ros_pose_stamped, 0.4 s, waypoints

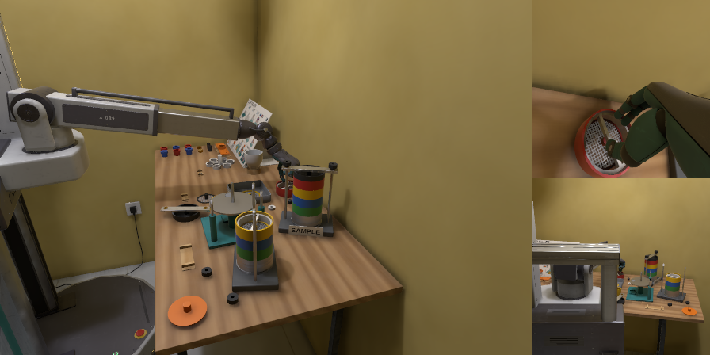R 854 -240 840, 0 -1 -100, 73 -69 0, 32, tips 15 24 123, 24 73 123, 7 70 123, -9 32 79, -18 32 71. Base. Camera 204 -1240 1376, 43 80 -40, 88 -48 0
pose: {position: {x: 0.8541, y: -0.2401, z: 0.8397}, orientation: {x: 0.918, y: 0.397, z: -0.002, w: 0.003}}
gripper: {position: 0.0321}
thumb: {thumb_x: 0.0150, thumb_y: 0.0243, thumb_z: 0.1228}
index: {index_x: 0.0238, index_y: 0.0729, index_z: 0.1230}
middle: {middle_x: 0.0066, middle_y: 0.0699, middle_z: 0.1230}
ring: {ring_x: -0.0086, ring_y: 0.0316, ring_z: 0.0792}
little: {little_x: -0.0183, little_y: 0.0322, little_z: 0.0708}
base: {forward: 0.0000, left: 0.0000, turn_left: 0.000}

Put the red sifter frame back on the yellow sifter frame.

pose: {position: {x: 0.8542, y: -0.2400, z: 0.8397}, orientation: {x: 0.917, y: 0.398, z: 0.000, w: 0.004}}
gripper: {position: 0.0931}
thumb: {thumb_x: 0.0138, thumb_y: -0.0362, thumb_z: 0.1066}
index: {index_x: 0.0207, index_y: 0.1298, index_z: 0.1000}
middle: {middle_x: 0.0045, middle_y: 0.1310, middle_z: 0.1045}
ring: {ring_x: -0.0150, ring_y: 0.1319, ring_z: 0.0999}
little: {little_x: -0.0322, little_y: 0.1190, little_z: 0.0836}
base: {forward: 0.0001, left: -0.0003, turn_left: 0.000}
